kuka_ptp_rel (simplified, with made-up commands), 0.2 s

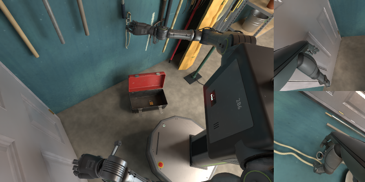R joints -8 59 106 -21 -21 -3, 614 -675 831, 69 -72 -11, 72 69 6, 40, tips 18 16 140, 18 95 141, 7 52 89, -12 48 78, -26 47 71. L joints 20 11 120 8 -102 10, 601 265 721, 0 0 -100, -100 0 0, 114, tips 18 13 147, 25 -124 148, 5 -124 149, -15 -125 145, -33 -123 122. Torso joints 584. Camera 455 303 1509, 2 -52 -85, -98 -18 9

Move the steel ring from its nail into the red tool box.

R: PTP_REL {A1 1.76, A2 -1.49, A3 -1.55, A4 -2.71, A5 0.25, A6 -2.29}
R: GRIP(40.2)
